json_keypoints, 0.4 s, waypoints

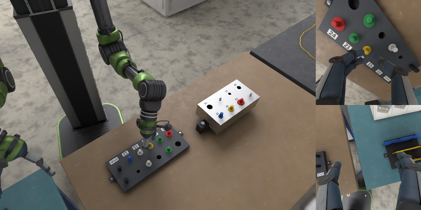R 645 -137 204, 53 2 -85, 14 -99 6, 126, tips 0 -75 146, 12 74 147, -12 74 147. L 563 274 72, 0 0 -100, 84 -55 0, 19, tips 0 18 145, 12 -17 146, -12 -18 147. Base. Camera 1017 153 896, -58 20 -79, 33 94 0
{"right": {"points": [581.1, -139.4, 305.6, 634.9, -64.9, 199.4, 654.8, -209.3, 208.6], "thumb": [0.0, -74.8, 145.6], "index": [11.5, 73.7, 146.7], "middle": [-11.5, 73.7, 146.7]}, "left": {"points": [562.6, 273.8, 192.2, 579.1, 263.7, 72.2, 546.6, 285.0, 72.2], "thumb": [0.0, 18.5, 145.3], "index": [11.5, -17.2, 146.3], "middle": [-11.5, -17.7, 146.8]}, "base": [0.0, 0.0, 0.000]}

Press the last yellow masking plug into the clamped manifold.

{"right": {"points": [581.1, -139.2, 305.7, 634.9, -64.8, 199.4, 654.8, -209.2, 208.8], "index": [11.5, 73.6, 146.8]}, "left": {"points": [562.8, 275.4, 158.3, 577.2, 266.7, 38.2, 548.8, 285.2, 38.3], "thumb": [0.0, 15.2, 144.2], "index": [11.5, -15.2, 146.3], "middle": [-11.5, -14.0, 145.7]}, "base": [0.0, -0.1, 0.000]}
